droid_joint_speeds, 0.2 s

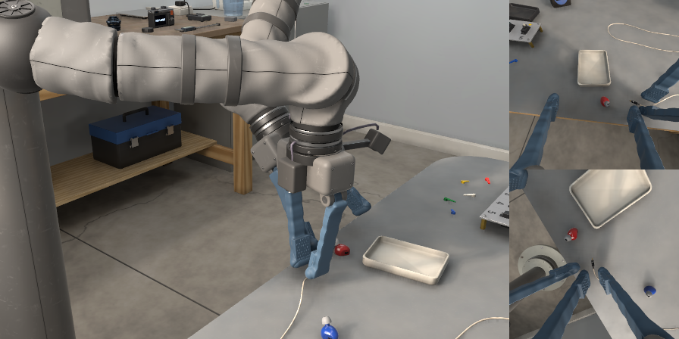R joints 75 -6 -79 38 -142 104 120, 651 34 847, 0 -1 -100, 94 -33 0, 16. L joints 100 26 -135 106 -163 61 93, 631 141 850, 67 -2 -74, -7 -100 -4, 124. Camera 973 -525 1251, -55 74 -39, 80 59 0

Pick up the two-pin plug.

[-0.01, -0.01, 0.00, -0.02, 0.00, -0.01, 0.02, 0.90, -0.08, 0.02, 0.12, -0.14, 0.07, -0.05, -0.18, 0.00]
